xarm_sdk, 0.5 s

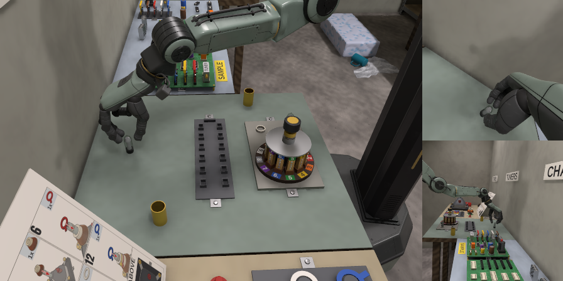R 720 393 56, 0 0 -100, 100 9 0, 25, tips 20 34 148, 31 78 150, 8 78 150, -13 48 79. Camera 454 967 572, 9 -74 -66, -99 -12 1
arm.set_servo_cartesian([720.2, 393.0, 56.5, -179.8, 0.2, 95.0])
arm.set_gripper_position(183)
arm.move_thumb(19.5, 34.3, 148.5)
arm.move_index(30.9, 78.0, 149.9)
arm.move_middle(8.2, 78.3, 149.6)
arm.move_ring(-13.3, 48.3, 79.5)

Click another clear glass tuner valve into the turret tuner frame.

arm.set_servo_cartesian([720.6, 393.7, 41.8, -179.9, 0.1, 95.0])
arm.move_thumb(19.6, 35.1, 148.9)
arm.move_index(30.8, 77.2, 149.9)
arm.move_middle(8.2, 77.7, 149.7)
arm.move_ring(-13.3, 48.9, 78.7)
